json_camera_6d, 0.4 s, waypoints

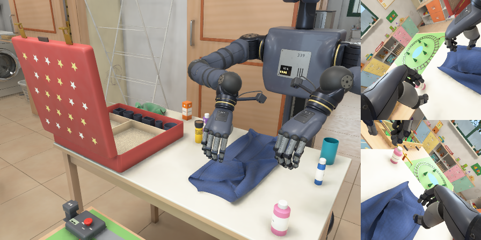R 123 104 898, -6 91 40, -32 37 -87, 31, tips 15 24 125, 21 70 126, 4 70 125, -13 71 122, -27 73 109. L 280 99 755, 1 92 38, 88 -18 43, 31, tips 15 -24 124, 21 -70 126, 4 -70 125, -13 -71 121, -28 -73 109. Base. Camera 533, 0 -92 -38
{"right": {"position": [0.123, 0.104, 0.898], "rotation": [0.944, 0.181, -0.275, -0.324, 0.367, -0.872], "gripper": 0.031, "thumb": [0.015, 0.024, 0.125], "index": [0.021, 0.070, 0.126], "middle": [0.004, 0.070, 0.125], "ring": [-0.013, 0.071, 0.122], "little": [-0.027, 0.073, 0.109]}, "left": {"position": [0.280, 0.099, 0.755], "rotation": [-0.467, -0.336, 0.818, 0.884, -0.184, 0.430], "gripper": 0.031, "thumb": [0.015, -0.024, 0.124], "index": [0.021, -0.070, 0.126], "middle": [0.004, -0.070, 0.125], "ring": [-0.013, -0.071, 0.121], "little": [-0.028, -0.073, 0.109]}, "base": [0.000, 0.000, 0.000]}

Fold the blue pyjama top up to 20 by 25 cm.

{"right": {"position": [0.062, 0.118, 0.913], "rotation": [0.975, 0.085, -0.205, -0.222, 0.375, -0.900], "gripper": 0.031, "thumb": [0.015, 0.024, 0.125], "index": [0.021, 0.070, 0.126], "middle": [0.004, 0.070, 0.125], "ring": [-0.012, 0.071, 0.122], "little": [-0.027, 0.073, 0.109]}, "left": {"position": [0.181, 0.145, 0.808], "rotation": [-0.467, -0.335, 0.818, 0.884, -0.181, 0.431], "gripper": 0.031, "thumb": [0.015, -0.024, 0.124], "index": [0.021, -0.070, 0.126], "middle": [0.004, -0.070, 0.125], "ring": [-0.013, -0.071, 0.121], "little": [-0.028, -0.073, 0.109]}, "base": [0.000, 0.000, -0.001]}
